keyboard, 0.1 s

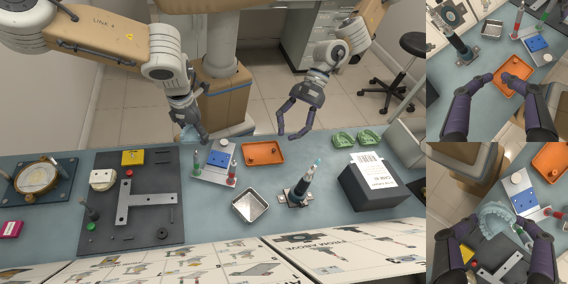R -37 533 462, 15 98 15, 71 0 -70, 63, tips 0 -41 146, 0 38 146. L 228 526 464, -39 74 -55, -81 1 58, 12, tips 0 15 146, 0 -14 147. Base. Camera 630, 3 78 63, 100 -4 0

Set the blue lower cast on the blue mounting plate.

R> d17 f9 s6 k2 e2 j3 x15 L> x1
